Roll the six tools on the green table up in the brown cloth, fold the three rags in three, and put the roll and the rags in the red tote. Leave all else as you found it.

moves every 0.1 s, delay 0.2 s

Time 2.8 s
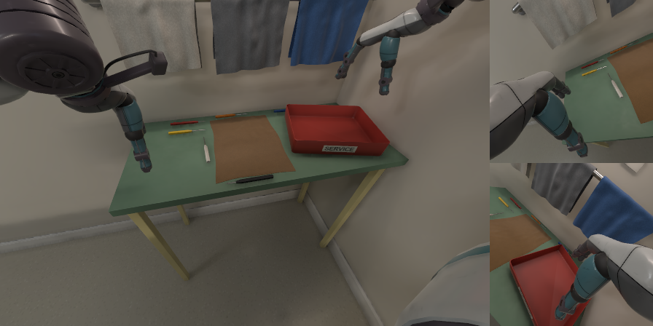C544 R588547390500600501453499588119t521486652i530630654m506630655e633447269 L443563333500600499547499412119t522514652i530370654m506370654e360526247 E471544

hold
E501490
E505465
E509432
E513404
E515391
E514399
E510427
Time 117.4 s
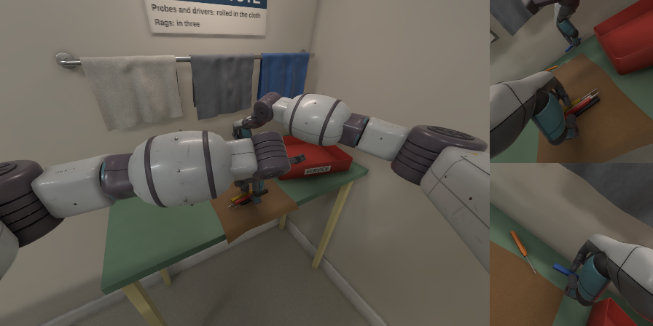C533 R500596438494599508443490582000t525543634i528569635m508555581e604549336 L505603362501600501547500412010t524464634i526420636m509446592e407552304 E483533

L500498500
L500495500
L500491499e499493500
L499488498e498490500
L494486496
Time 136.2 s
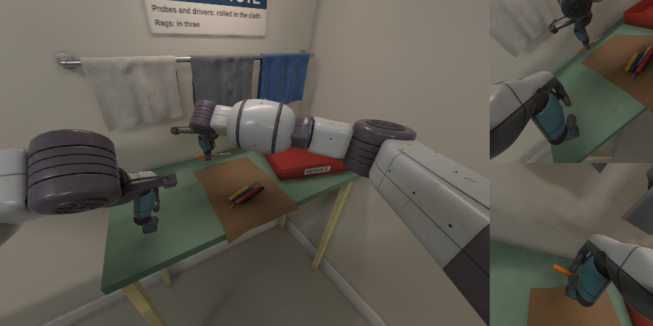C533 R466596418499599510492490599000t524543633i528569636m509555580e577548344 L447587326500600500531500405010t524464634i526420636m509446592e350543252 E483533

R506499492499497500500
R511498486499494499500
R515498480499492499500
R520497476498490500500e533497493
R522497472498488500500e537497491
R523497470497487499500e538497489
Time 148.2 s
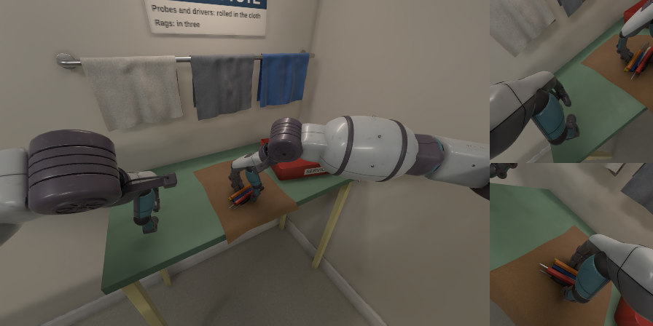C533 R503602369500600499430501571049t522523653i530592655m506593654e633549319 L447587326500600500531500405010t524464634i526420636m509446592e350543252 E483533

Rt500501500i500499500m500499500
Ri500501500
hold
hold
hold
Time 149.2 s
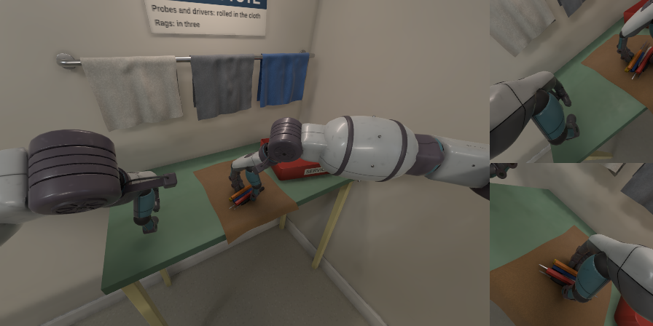C533 R504602368501600499431501572047t522524653i530592655m506592655e633549319 L447587326500600500531500405010t524464634i526420636m509446592e350543252 E483533

R501500498500505500500
R502500498500506500500
R502500498500506500500
R502500498500505500500e501497500
R502500498500505500500
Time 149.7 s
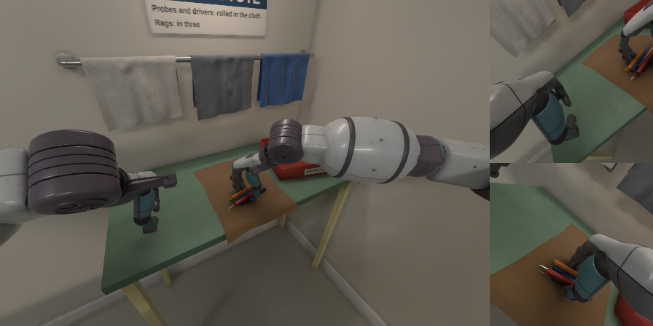C533 R504602367500600499436501577047t522524653i530592655m506592655e633550319 L447587326500600500531500405010t524464634i526420636m509446592e350543252 E483533

R501500497500505500500
R501500498500505500500
R502500498500505500500
R502500498500505500500
R501500498500505500500
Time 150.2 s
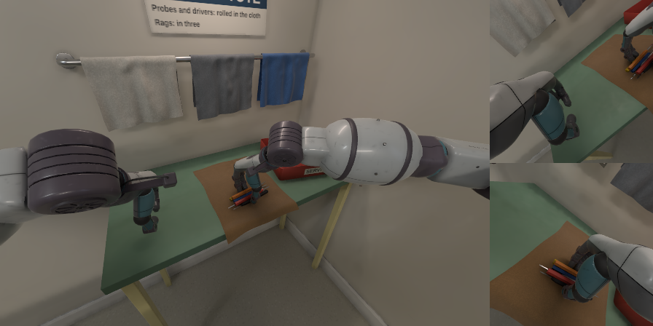C533 R505602366500600499445500583047t522524653i530592655m506592655e633549319 L447587326500600500531500405010t524464634i526420636m509446592e350542252 E483533

R501500498500505499500
R501500498500505499500
R501500498500504500500
R501500499500503500500
R501501499500502500500
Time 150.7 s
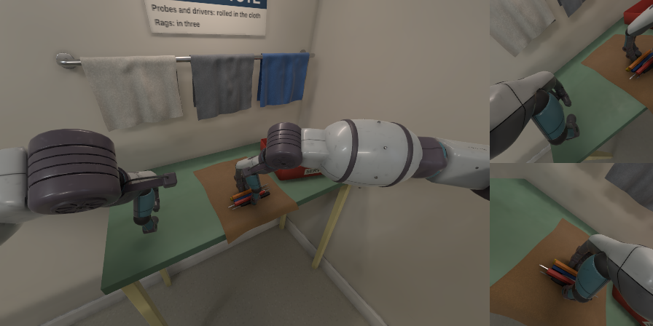C533 R506602365500600499452501588047t522524653i530592655m506592655e632549319 L447587326500600500531500405010t524464634i526420636m509446592e350542252 E483533

hold
hold
hold
R500500500t500497500i500503500m500504500
Rt500493500i500507500m500508500
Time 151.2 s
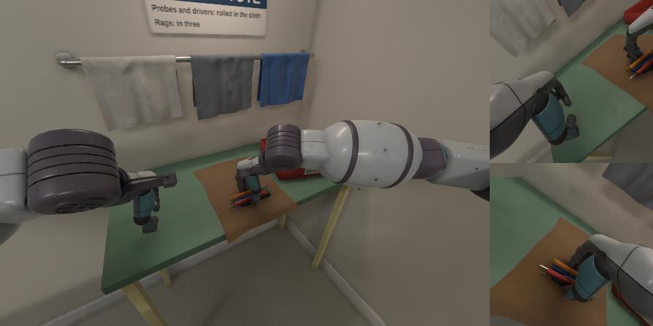C533 R506602365500600500454500589047t522524653i530592655m506592655e632550319 L447587326500600500531500405010t524464634i526420636m509446592e350542252 E483533

Rt500492500i500508500m500509500
Rm500505500
hold
hold
hold
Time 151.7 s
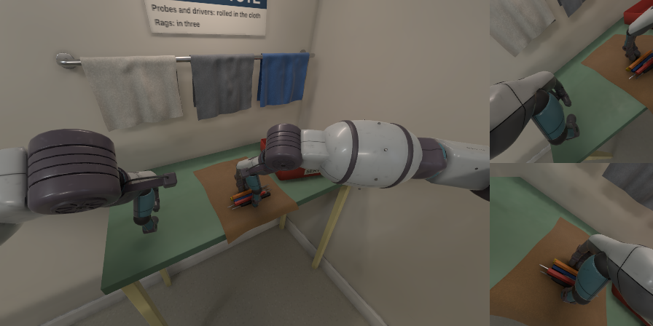C533 R506602365500600500454500589063t522517653i530600655m506601655e632550319 L447587326500600500531500405010t524464634i526420636m509446592e350542252 E483533

hold
Lt500500501i500498502m500500501
Lt500508509i499488512m499499514
Lt500525518i500470519m498487538
Lt499538517i502459514m497452555
Lt500539507i505467504m498429543
Lt498524500i504486499m499441519
Lt498511498i502495498m500474501
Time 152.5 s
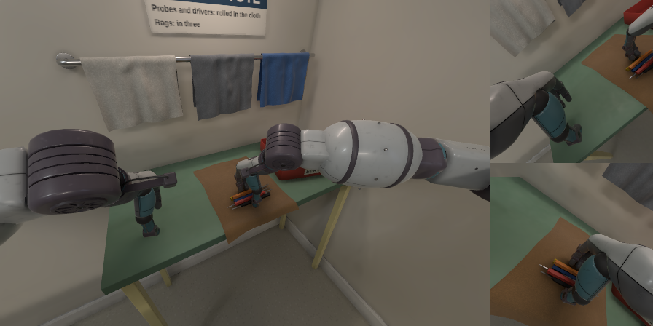C533 R506602365500600500454500589064t521516653i530600655m506601655e632550319 L447587326500600500531500405078t524496654i526380656m506415646e350542252 E483533

Lt498504499m500491499
Lm500496500
hold
hold
hold
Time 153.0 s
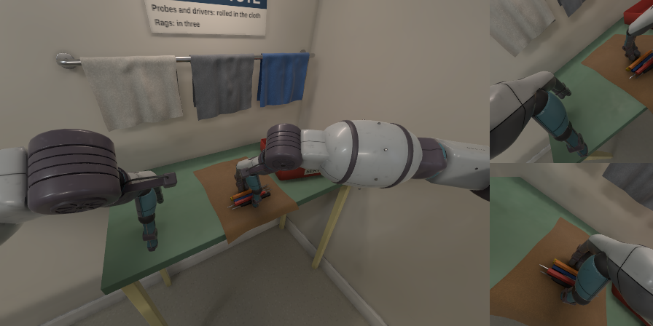C533 R506602365500600500454500589064t521516653i530600655m506601655e632550319 L447587326500600500531500405119t522514652i529375655m506371654e350542252 E483533

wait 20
R500498500 L502500501t500494501i501497499m500502500
R500496500 L505500502t500491501i500501499m500505500
R500492500 L509500504501501500500t500489501i500504499m500508500
R500489500t500504500i500498500m500498500 L512501506502501500500t500490500i500506499m500510500
R501486500t500507500i500495500m500495500 L516501507503501501500t500490500i500505498m500510500
R502486500501500500500i500495500m500495500 L518501507503501501500t499490500i500506499m500510500e510499518
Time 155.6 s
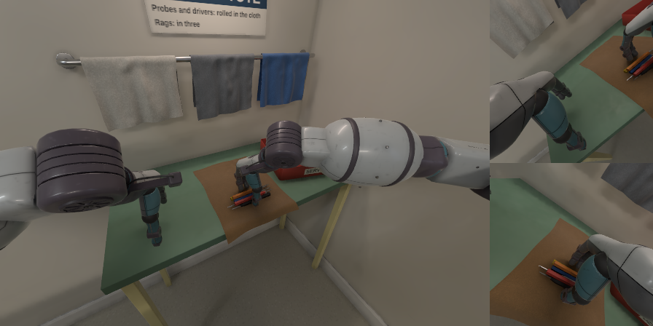C533 R506600365500600499454501589064t521516653i530600655m506601655e632549319 L449587327500600501530501405104t522503653i529381656m506377654e351543254 E483533

R505488499502500501500i500495500m500495500 L519501508503502501500t500489500i500507500m500510500e511498518
R508491497503499503500t500502500i500498500m500499500 L518501508503502501500t500489500i500509500m500511500e512500518
R511496496505499504500t500499500i500499500m500499500e519498484 L519501508503502501500t500489500i500510500m500511500e511502518
R515500495507498505500t500501500i500498500m500499500 L519501508503501501500t500490500i500511500m500511500e513502519
R517501495508498505500t499500500i500499500 L519500508503501501500t500493500i500511500m500511500e512501518
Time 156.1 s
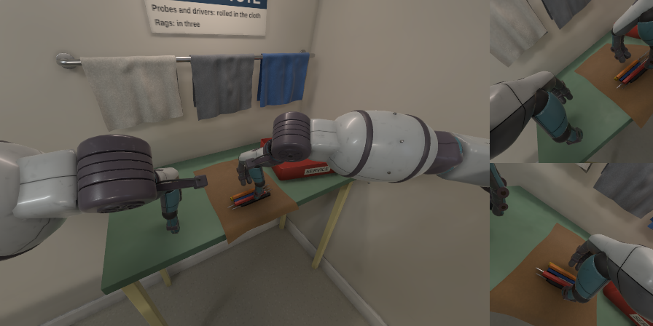C533 R509594364497600504454495588051t522523653i530594655m506595655e637547316 L459588332498600507527507404069t521485653i529395655m506396654e358543265 E483533

R518502495507498506500 L519501507503501500500t500499500i500505500m500505500e513502517
R517502495507498506500 L518501508503502500500t500499500i500505500m500504500
R517503494507498506500 L518502507503502501500t500501500i500501500m500501500
R517503494508498506500 L518503504505502501500t500496500i500504500m500502500
R518503495508499506500 L517504502506502501500t500499500i501501500m500501500
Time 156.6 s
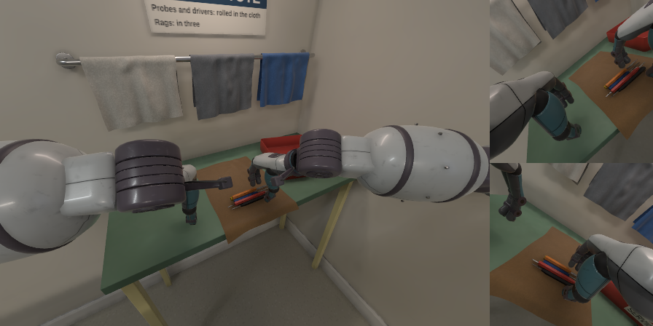C533 R517595362487598518452478585050t521523653i530593655m506594655e650548302 L469588336497599512524512404053t522479653i529405655m506406654e365544273 E483533

R518503494508498507500 L516505499507502502500t500498500i500502500
R517503495507498506500 L515507497508501502500i501500500e510504511
R517504495507498506500 L516508494509501502500i500499500
R517503495508498506500 L516508494510502502500i500499500
R518503494508498506500 L515508494510502502500
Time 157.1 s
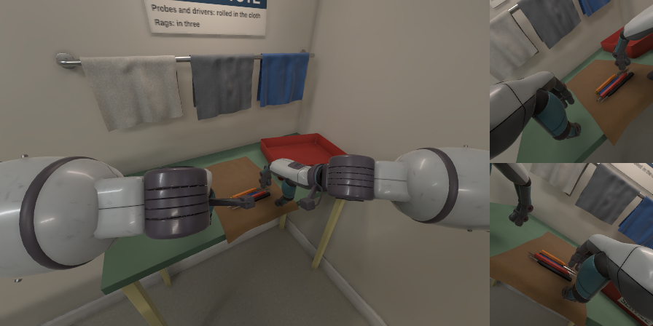C533 R526596360476592531452461579050t521523653i530593655m506594655e661547286 L477591336495597525521526406049t522477653i530407655m506407654e371547280 E483533

R518503494507498506500 L515508494510502502500
R518504495507498506500 L514508494509502502500i500501500
R517504496508499506500 L515509495509502502500e515508512
R516504495507499506500 L515509495509502502500e515507512
R515504495507498506500 L515508494510502502500e516508512
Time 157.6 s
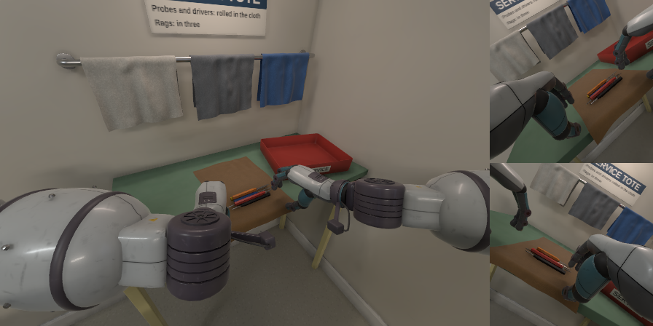C533 R534597358467585541454447572050t521523653i530593655m506594655e668544273 L484594334493591540517541410049t522477653i530407655m506407654e376552284 E483533

R514505496506498505500 L514508494510502502500e516510511
R510507496504499503500 L515509494509502502500t500501500e517510512
R506509497502499502500 L513510496508501502500e515510511
R503510499 L511510496507501501500e515508509
R502510499 L508510496505501501500
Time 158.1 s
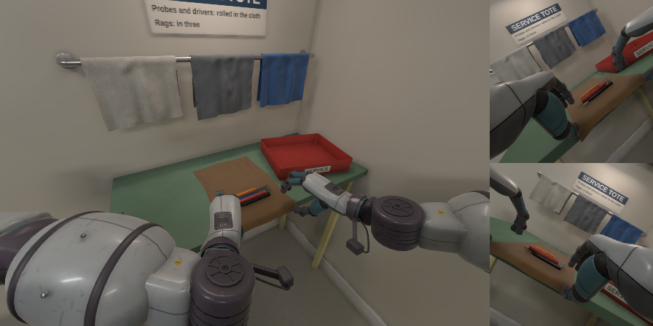C533 R540600355459577549457436564050t521523653i530593655m506594655e672540263 L492599332492582557512557419050t522477653i530407655m506407654e386557291 E483533

R501510498 L506509497503501501500
R501510498 L503510498
R501510499 L502510498
R501508499 L501511498
R500506499 L501510498
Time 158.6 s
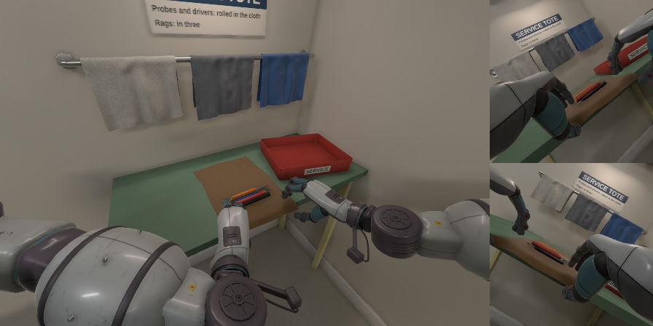C533 R541605355459577549458436564050t521523653i530593655m506594655e671541264 L495604330492579561511562422050t522478653i530407655m506407654e390561293 E483533

L501507499e502503501
R500502500 L501505499e502499502
L500503500e501501500
L500502500e500500500
Le500501500
